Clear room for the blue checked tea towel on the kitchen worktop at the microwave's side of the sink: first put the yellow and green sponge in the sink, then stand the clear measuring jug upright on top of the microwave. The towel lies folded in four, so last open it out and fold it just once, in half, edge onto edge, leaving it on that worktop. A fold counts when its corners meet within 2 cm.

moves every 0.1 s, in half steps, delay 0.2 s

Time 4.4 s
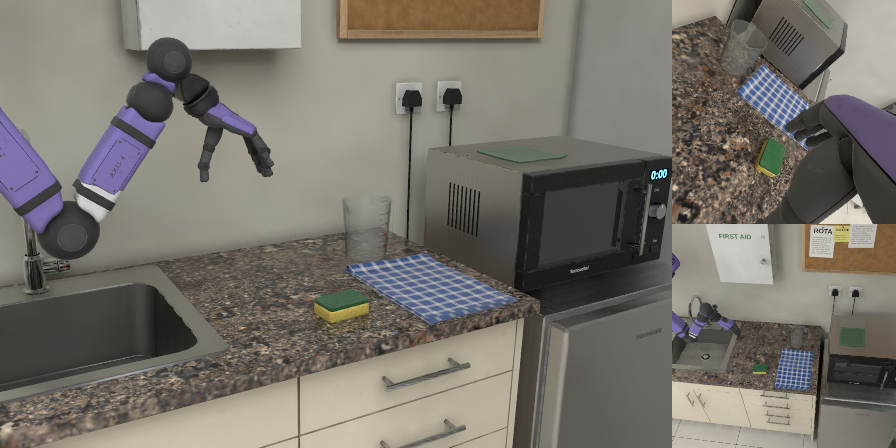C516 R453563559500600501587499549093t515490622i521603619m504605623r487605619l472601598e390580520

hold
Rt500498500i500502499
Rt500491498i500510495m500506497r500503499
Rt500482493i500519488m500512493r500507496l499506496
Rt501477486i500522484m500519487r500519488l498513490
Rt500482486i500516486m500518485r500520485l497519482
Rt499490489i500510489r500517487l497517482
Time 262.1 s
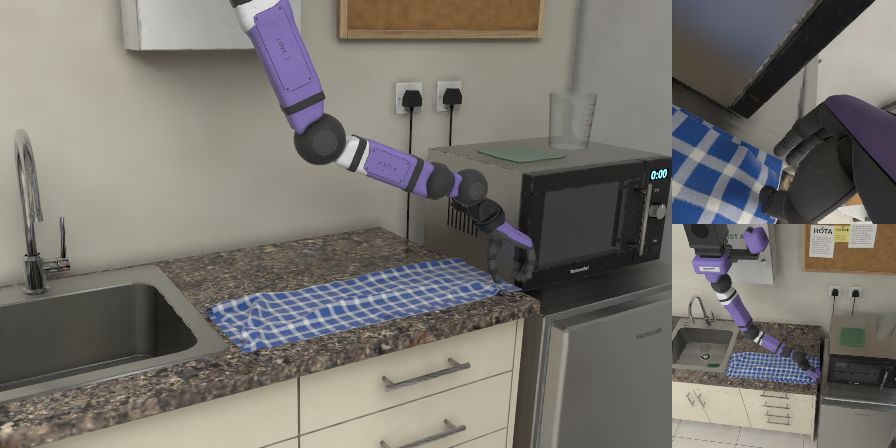C516 R596627597501600496595500530031t515522622i521569623m504569623r487570619l472571608e493549569

R500514500t500502500i500501500m501500500
Ri500501500m500501500
Rm500501501
hold
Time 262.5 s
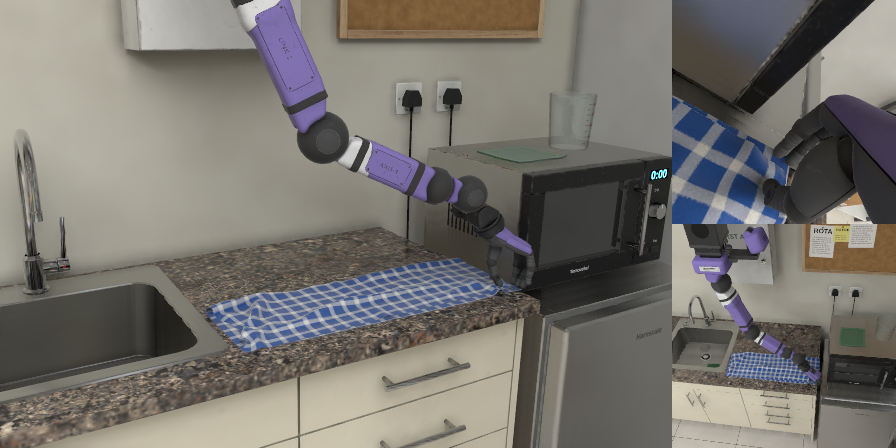C516 R596630597501600496595500530024t515528621i521567623m504568622r487569619l472571608e495548569

hold
R498500499506500500500
R499500498515500500500t500502500i500498500m500498500r500498500l501498500
R497502495t500507498i500497499m500497499r500494500l501494500
R497500497t500503500i500498500m500496500r500498500l500496500
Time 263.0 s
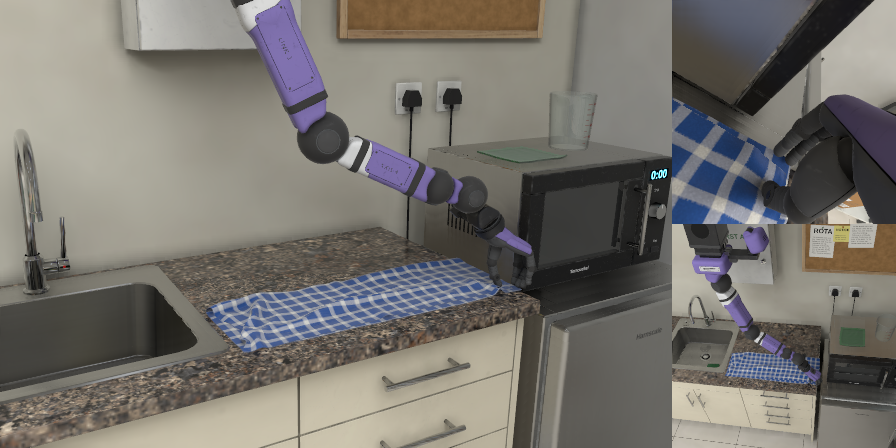C516 R596630598501600499595499530027t515527622i521569623m504569623r487569619l472571608e495548569

R494500500502500501500t500507498i500497499m500497499r500495500l500495500
Rt502517494i500491498m500495498
R496500499t500501501i500498500m500498500r500498500l500499500
R496500499t499498502i500502501m500497501r500498500l500498500
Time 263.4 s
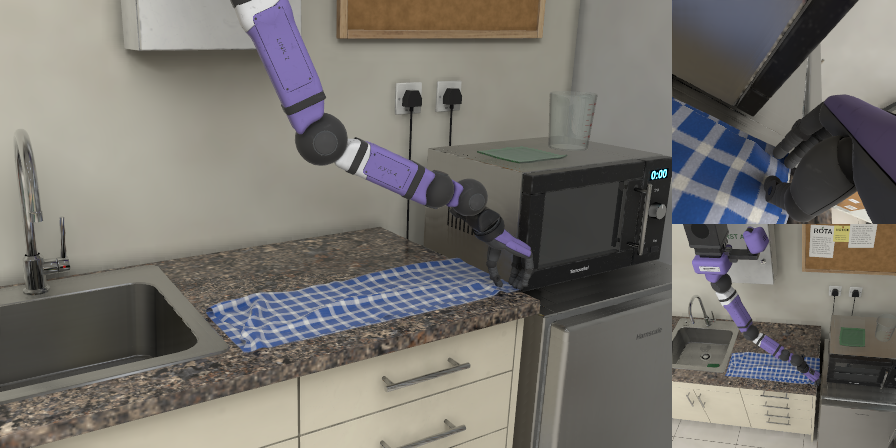C516 R595630597501600503595498530016t515533621i521565622m504565622r487564619l472565608e494549567

R494500498i500503502r500498500
R496500499t499500501i500499500m500496500r500496500l500496500
R494500498i500496500
R494500498t500504500i500496499m500495500r500495500l500496500
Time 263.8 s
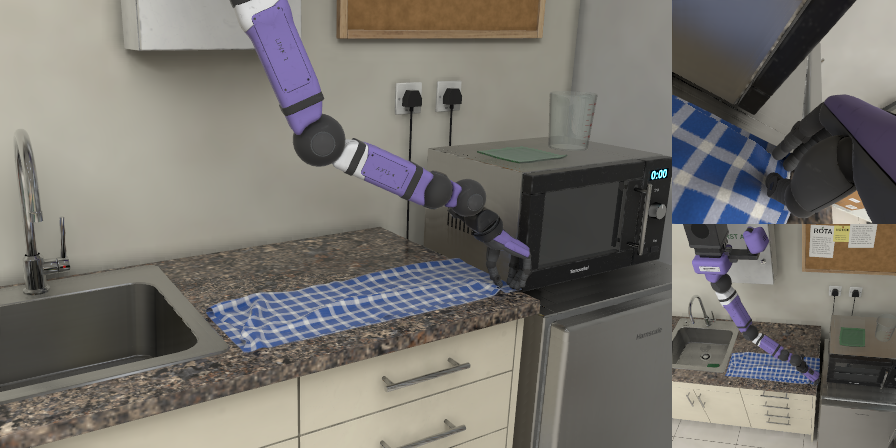C516 R594630597501600503595498530013t515535621i521564623m504561623r487562619l472563608e493549567

R492500498m500496500r500495500l500496500
R494498498t500503500m500496500r500495500l500496500
Rt500503500m500495500r500495500l500495499
Rt500503500m500495500r500495500l500495499
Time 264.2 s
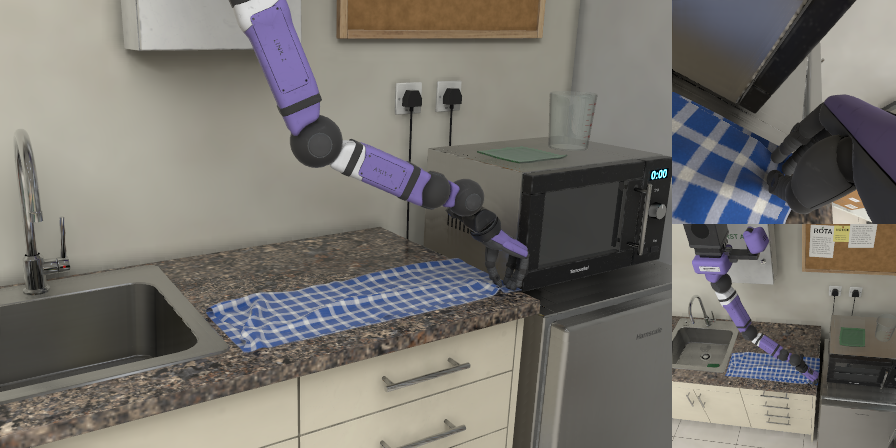C516 R593630596501600503595498530004t515539622i521560622m504556623r487556619l472558608e492550566

R500500500t500503500i500501500m500495500r500495500l500495499
Rt500503500m500495500r500495500l501500500
Rt500504500r500497500l500497499
Ri500506501
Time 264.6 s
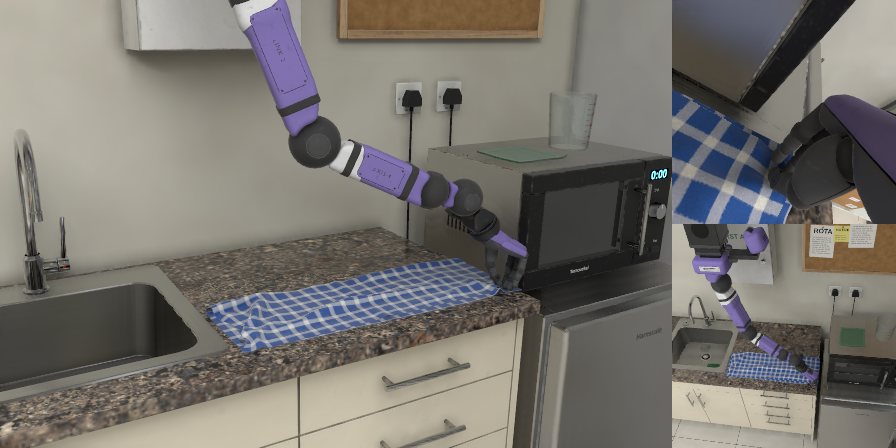C516 R592630596501600503595498530000t515542622i521560622m504550623r487550619l472552607e491550566

Rt500495500i500498500m500507500r500508500l499503501
R504500501496500501500m500511500r500509501l499509502
R506498502494500500500t500494500i500496500m500514501r501507500l501510502
R507498504t500494500i500501500m500510499r500507500l501507501
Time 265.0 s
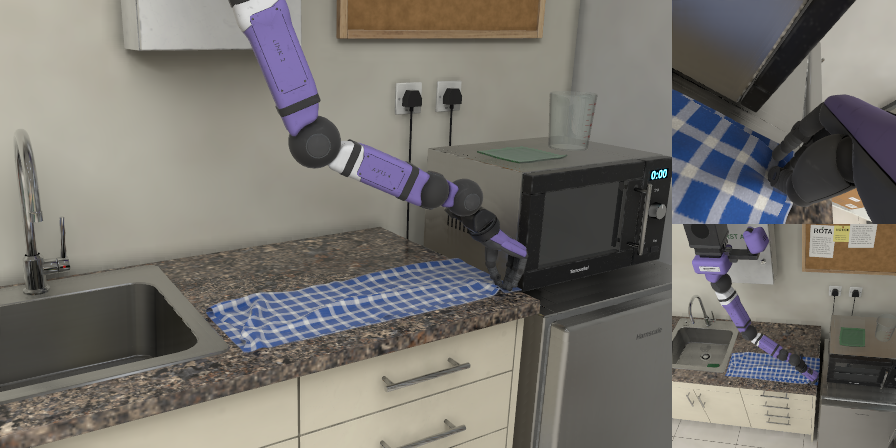C516 R592630596501600503595498530001t515541622i521562622m504552623r487551620l472553607e491550566

R506500502t500495500i500503501m500504499r500507500l502503500
R508500502t500494500i500504501m500502499r500508500l500506500
R508500502l501503500
R506500502t500495500i500504500m500503500r500505500l500506500
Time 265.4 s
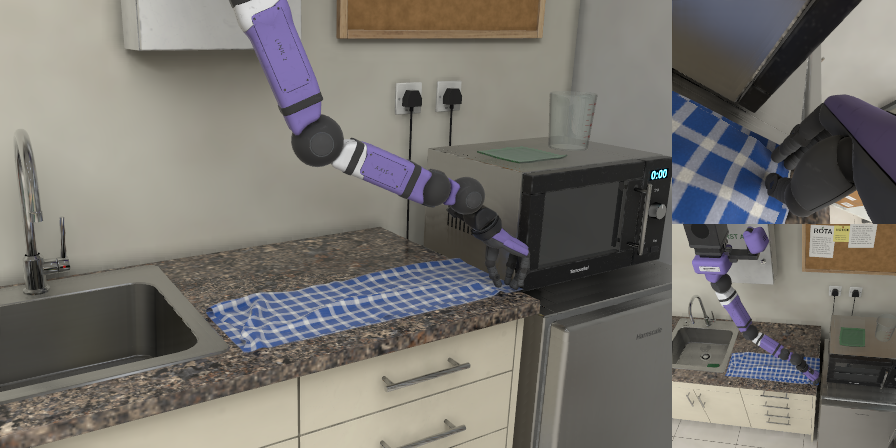C516 R594630597501600500595499530013t515534622i521561623m504563623r488561620l473561608e492549567

R506500502l500504500
R506500502t500496500i500505500m500504500r500504500l499506500
R504500501t500497500i500503500
R502502501
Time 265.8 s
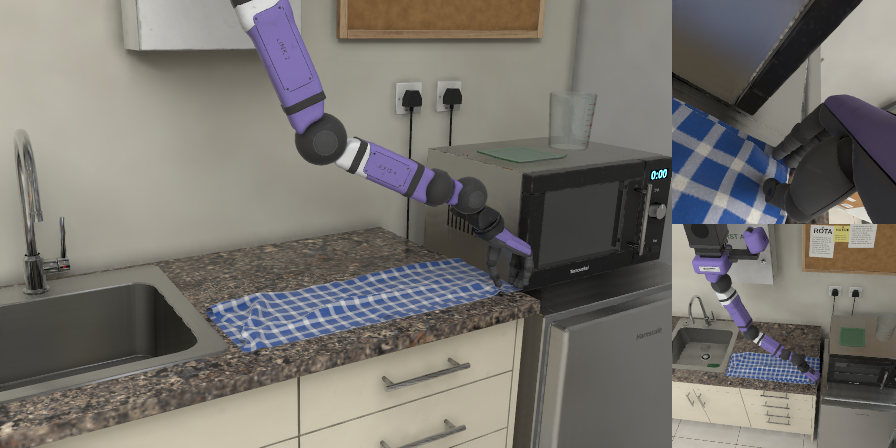C516 R595630597501600500595499530022t515529622i521566623m504566623r488567620l473568608e494549568

R500506500
R498506499
R498504499
R498504499
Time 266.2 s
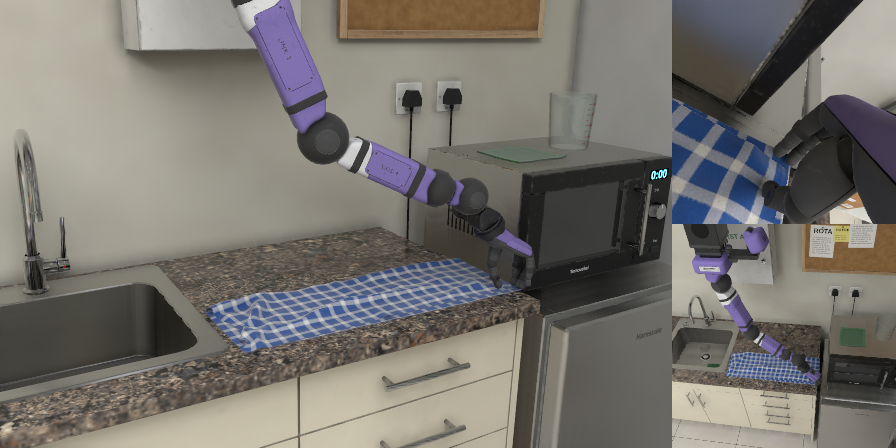C516 R596631597501600500595499530026t515527622i521568623m504569623r488569620l472571608e495548568

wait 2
R500504500499500502500t500499500
R500504500499500504500t501500500i500498500r500497500l500498500
R498504499t501506498i500495499m500498499r500493500l500493500
R494502498499500502500t502517495i500490498m500495499
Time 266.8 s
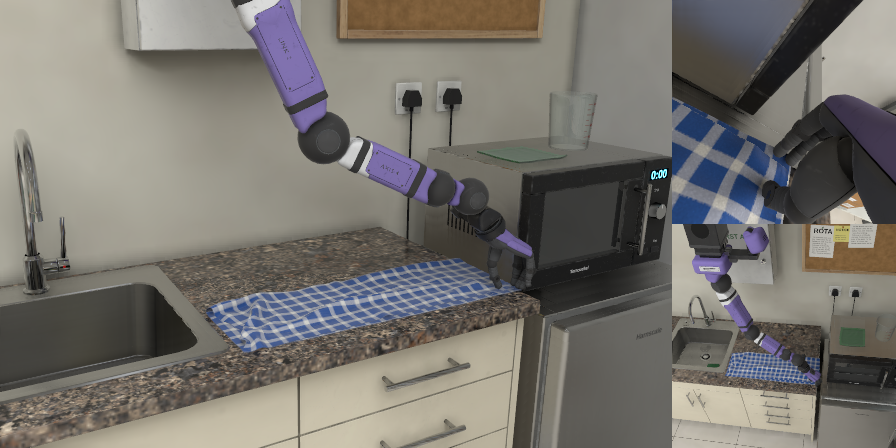C516 R596631597500600500595500530026t515527622i521568623m504569623r488569620l472571608e495548568

R494502498t503529488i499484495m501491497
R494502498t505535481i499479493m501489496
Rt504526485i499483494m501490497r500499500l500498500
R494500498r500498500
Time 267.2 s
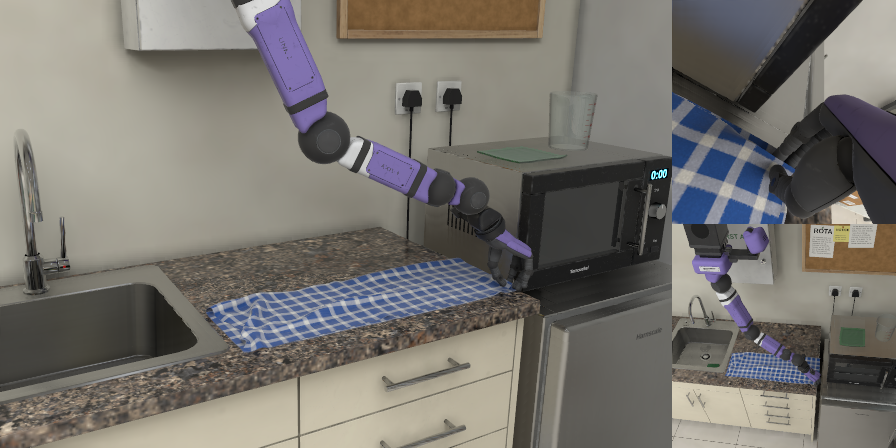C516 R595631597499600500595502530001t517544616i521558621m504562621r488562620l472564608e495548568

R496498499t504522486i499480493m500494498r500496500l500496500
R494500498t505523486i500478492m500493498r500496500l500496500
R496498499t505524485i501477491m500492497r500496500l501496500
R494498498i503476491
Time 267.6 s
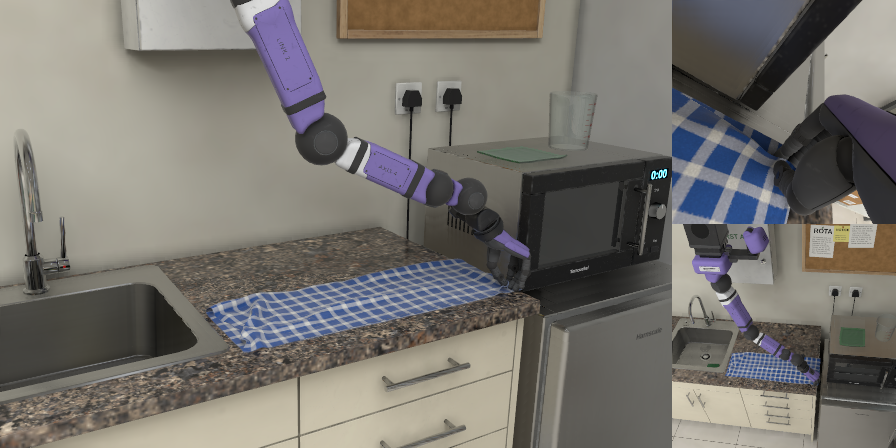C516 R594631597499600500595501530000t514547616i518560622m505558620r488559620l472561608e494549568

R492498498t507525484m500491497r500498500l500498500
R494498498l500498500
R496498499i500475490r500498500
Rt505526483m501490496l500498500
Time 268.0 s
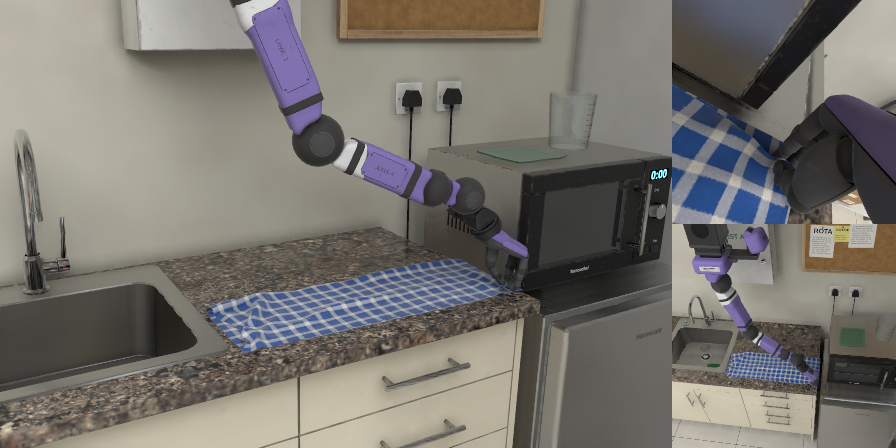C516 R593631596499600500595501530000t516548616i520560622m504557621r488556620l472558608e492549567

Ri499474490
hold
Ri499473489m500489495r500498500l500499500
Rt505528482r500497500l500498500
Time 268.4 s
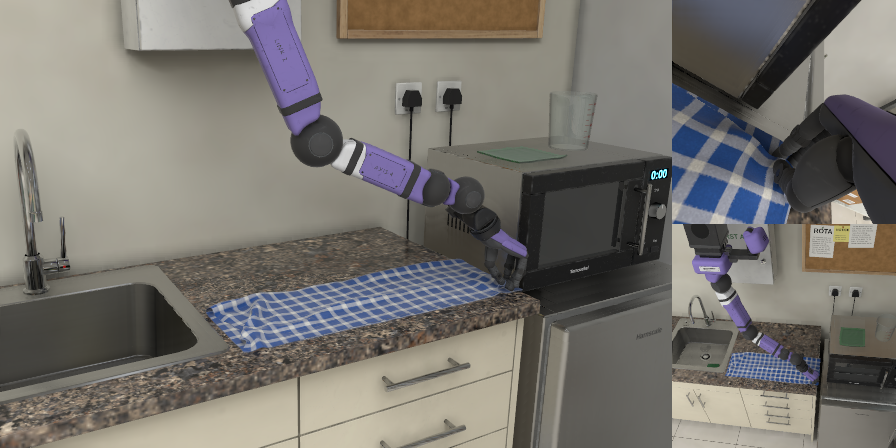C516 R592630596499600500595501530000t516548616i522559622m505557622r488554620l472556607e492550567

Ri497475489m500488495
hold
R502494501
R504490501
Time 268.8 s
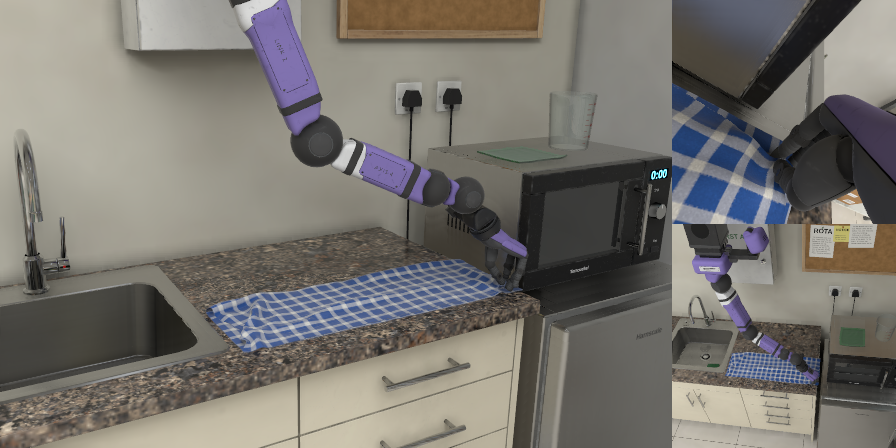C516 R592630596499600500595501530000t515549617i522559622m504557622r488552620l472554607e492550567

R505488504
R505492504
R505496504
R506500502t506526482
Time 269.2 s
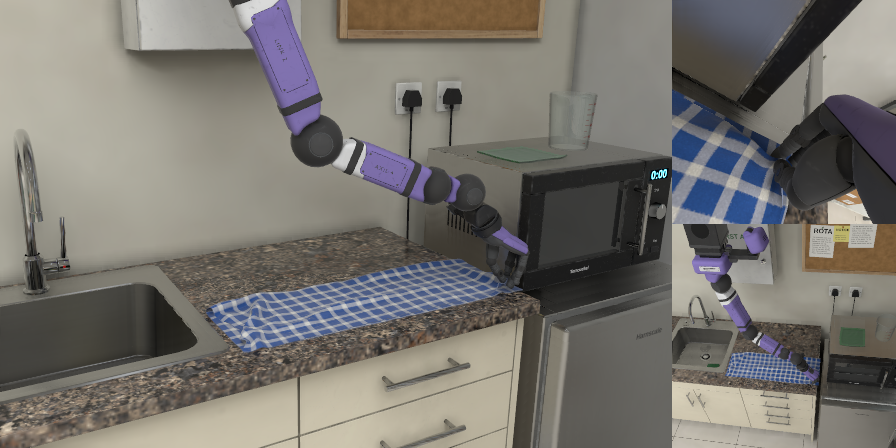C516 R593629597499600500595501530000t515549617i521559622m504557622r488551620l472554607e492550567

R509500505t504519489i498479492m501491496r500502500l500501500
R511500505t501500500i499492498m500499499r499507500l500505501
R513500506t500486505i500501500m500504500r500508500l500507501
R511500503t501484505i502501500m500504500r500506499l500506501
